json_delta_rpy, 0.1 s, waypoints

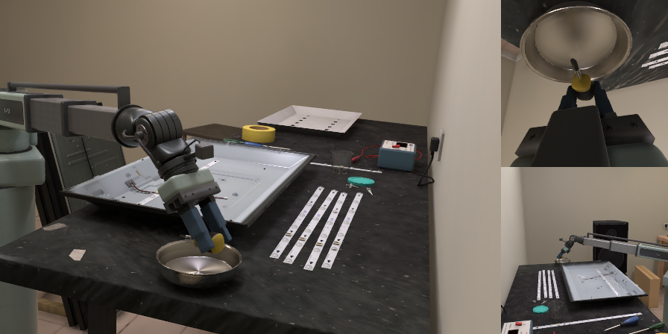R 277 -1021 80, 26 -59 -77, 91 41 0, 35. Camera -118 -1798 433, 49 84 -24, 87 -49 7

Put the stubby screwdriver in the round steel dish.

{"arm": {"position": {"x": 1.3, "y": 1.7, "z": 0.7}, "rotation": {"roll": 0.0, "pitch": 0.2, "yaw": 0.2}, "grip": 0.28}}
